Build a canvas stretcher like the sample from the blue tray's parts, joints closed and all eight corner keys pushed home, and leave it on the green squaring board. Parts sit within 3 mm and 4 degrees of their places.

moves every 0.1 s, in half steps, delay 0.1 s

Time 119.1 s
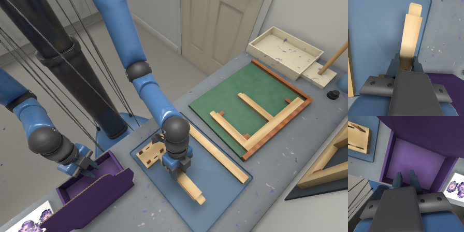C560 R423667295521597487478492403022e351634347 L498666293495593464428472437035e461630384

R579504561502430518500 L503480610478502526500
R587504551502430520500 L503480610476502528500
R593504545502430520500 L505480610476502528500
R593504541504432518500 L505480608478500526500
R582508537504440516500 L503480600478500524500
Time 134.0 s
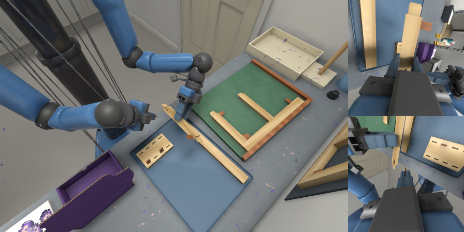C560 R474647339537581545466557425002e384632333 L500658339462568437445429456035e451635407

R512470518532552498500
R520496522520538500500
R524518524510520500500
R518516516504508500500
hold
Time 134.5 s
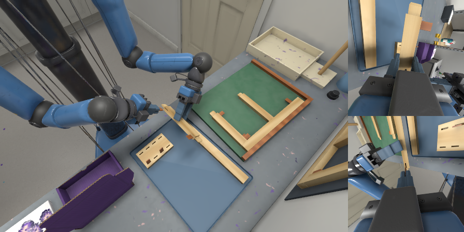C560 R479645344554572545445570454002e376634335 L500658339462568437445429456035e451635407

R500500500
hold
hold
hold
hold
R506508502502500498500
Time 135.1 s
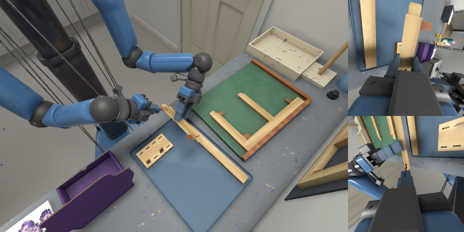C560 R479645344554571544445570455002e376634336 L500658339462568437445429456035e451635407

R510516506502498496500
R510516506
R508510506
R506508506
R506506506
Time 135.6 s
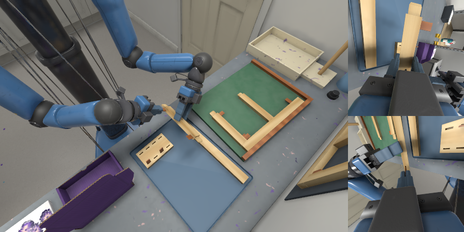C560 R482648345555570546446571455002e376634336 L500658339462568437445429456035e451635407

R504506506
R504506504 L500500500500498500500
R504506504 L500500500502496502500
R506506504 L498498500502496504500
R508508506 L498498500504496504500
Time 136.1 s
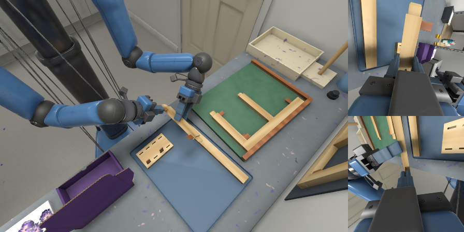C560 R483650347555570546446571455002e377634336 L501658339463568437446429455035e451635407

R508510508 L498498500504494504500
R506510506 L496496498502494506500
R506510506
L494494496502496506500
hold
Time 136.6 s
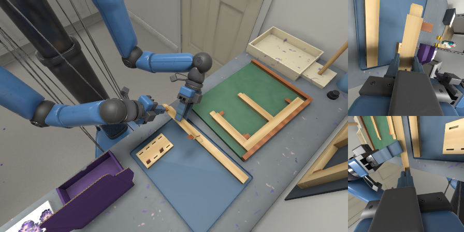C560 R484650347555570545446571455002e377634336 L501658339464570438447430452036e451635407

hold
hold
R506512506 L492494498500496508500
R508514508 L492494498500494508500
hold
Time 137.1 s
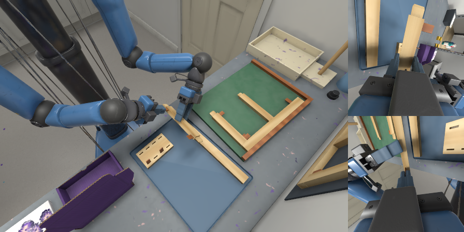C560 R484651348555570546446571455002e377634336 L501658339464570438449430451036e450635407

hold
L494494498502498506500
hold
hold
hold
R508510506
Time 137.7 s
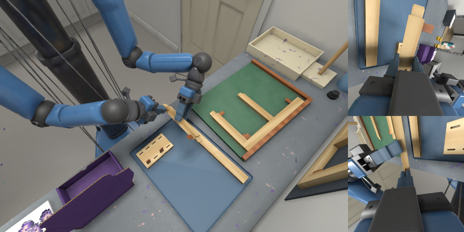C560 R484651348555570546446571455002e377634336 L501658339464570438449430450036e451635407

R510514508 L494496500498498504500
R510516510
R510516508 L494494498502498506500
R510514508 L494494498502496508500
R510514508
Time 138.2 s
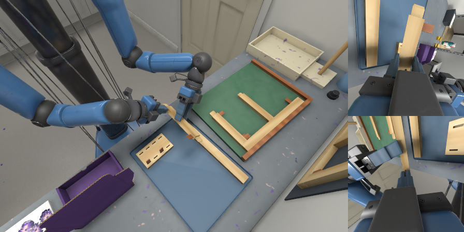C560 R486653349555570546447571455002e378634336 L501658339464570438448430451037e451635407

hold
hold
R502504500 L492494498498500504500
R498500496 L492494496496504502500
R496496494 L492494498496506500500
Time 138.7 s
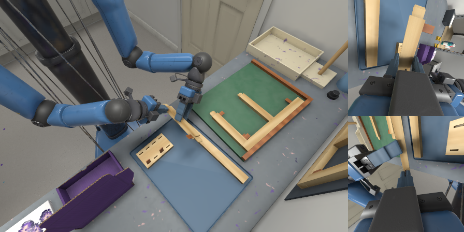C560 R486653349555570546446571455002e378634336 L501658339464569437448430452037e451635407

R496494494 L496496500496504500500
R496496498 L498498500
R498498498 L498500502500502500500
hold
hold
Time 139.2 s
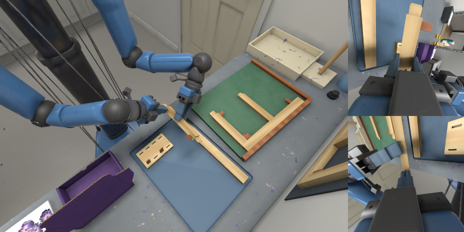C560 R485652349555570546446571455002e378634336 L500658339463568437446429455035e451635407

R500498498500500500520 L500498500
hold
hold
R498500500
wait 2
L500500500
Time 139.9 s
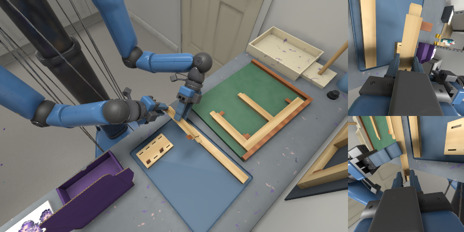C560 R485652348555570546446571455022e378634336 L500658339462568437446429455035e451635407

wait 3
R488484490500500500540
R474472476498500500540
R453472457492502502540
R435482439484504506540 L500500498502500498500
R425504423474504512540 L510506490514498484500
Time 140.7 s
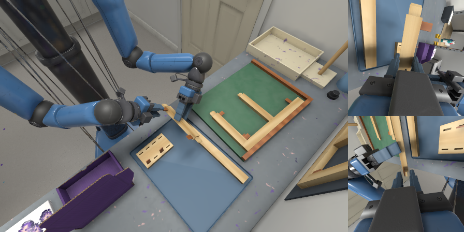C560 R479648343555572544446570453022e375634336 L500658339462568437446429455035e451635407

R421526415468506514540 L522514478528498468500
R417536413466506516540 L530520470537498458500
R417538411464506516531 L536522468541498453500
R417536409462506516500 L536520470539498454500
R417536411462506518500 L534514472537498458500
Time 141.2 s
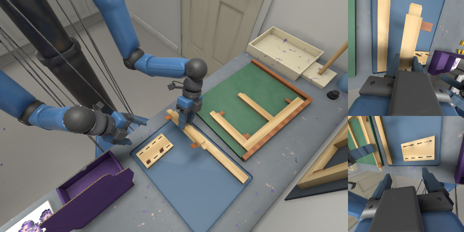C560 R458654321546587519435547440092e363635339 L506662333487590458430462440035e453634403

R417536411464506518500 L526510478530498466500
R417534411464506516500 L520506484522500474500
R419532415464506516500 L510504494512500486500
R425528421466506514500 L504500498
R439522437472506512500
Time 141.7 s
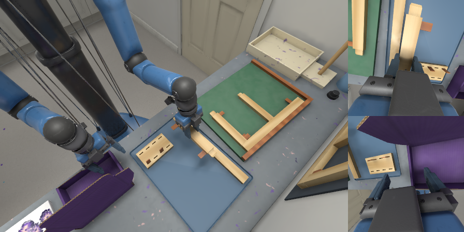C560 R435663297532594487427515433094e352634346 L513665327515597481425498434035e456633396

R455516453480504510500
R478508474488502506500
hold
R500500498
hold
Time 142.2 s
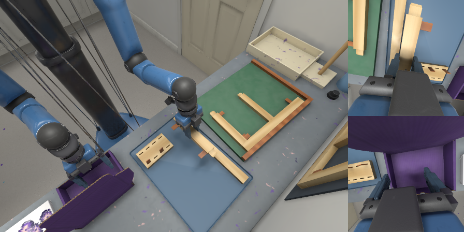C560 R425666287525593472425500434094e349633350 L513665327515597481425498434035e456633396

hold
B500502500
B499507499
B498512499
B497517499
B496521499
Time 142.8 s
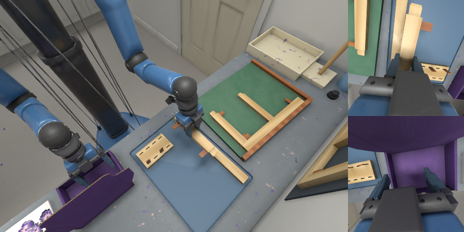C560 R427667289525593472424500435094e352633353 L515665329515597481425499434035e459633400

B496526498
L500498502 B495530498
B495534497
B494537497
B493541497
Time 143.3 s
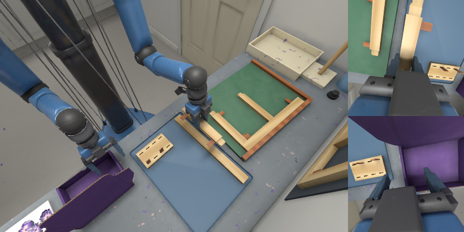C560 R435667300525593471424500435094e360633364 L523665339515597481424499435035e467633409

B493544497
B493547497
B492550496
B491552496
B491554496
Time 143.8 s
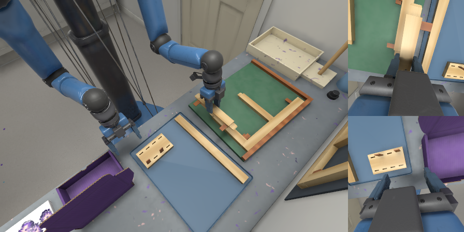C560 R452667321524593471423500436094e379633388 L541665359514597481423498436035e487633432

B491555496
B491556496
B491556496
B491557496
B491557496
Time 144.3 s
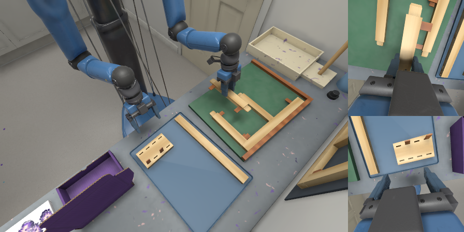C560 R471666344524593470422500437094e399633412 L560665381514597480422498437035e508633454

B491556496
B491555496
B492553496
B492552496
B492550496
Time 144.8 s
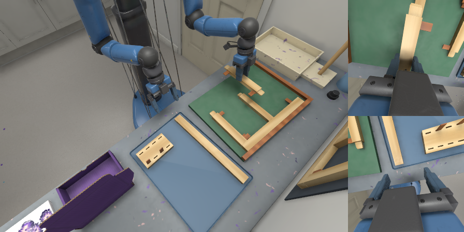C560 R489666364523593470421500439094e416633431 L578665400514597480421498438035e525633472

B492547496
B493544497
R498500500 B494541497
B494537497
B494533497
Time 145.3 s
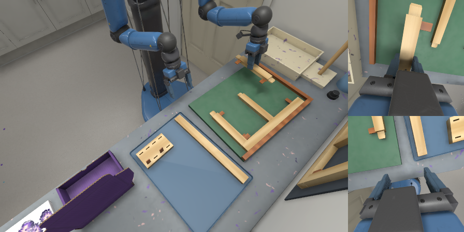C560 R506666384523593470420500440094e435633453 L597665418513597480420498439035e545633492

B495529498
B496525498
B497521499
B497517499
B498512499
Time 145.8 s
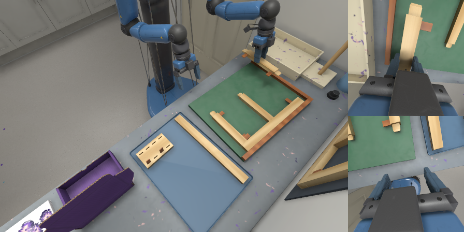C560 R515666394522593469420500440094e443633462 L605665427513597480420498440035e553633500

B499506499
hold
hold
hold
hold
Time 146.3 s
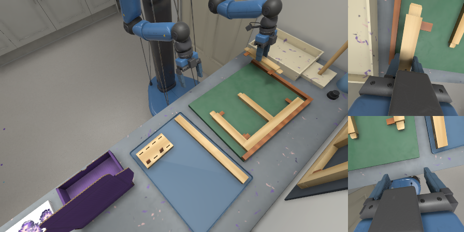C560 R517667396522593469420500440094e445633464 L607665429513597480420498440035e556633503

hold
L518510466
L535520426500500498500
L543524403
L543524399500500498500
